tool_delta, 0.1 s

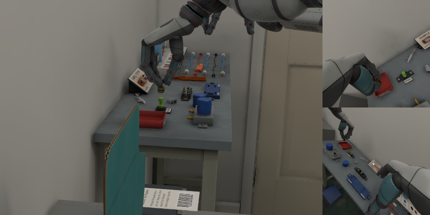R 231 217 1767, 0 100 0, -98 0 -18, 119, tips 21 -14 152, 30 130 154, 6 130 155. L 10 299 1365, 1 100 0, 99 -1 -10, 2, tips 22 -44 153, 33 -68 155, 9 -64 154. Base. Camera 418, 1 27 96, 100 -3 0

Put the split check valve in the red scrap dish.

R500500500500500500500t500500500i500500500 L486478514501500500498t501491497i498507498m499504498 B500500500
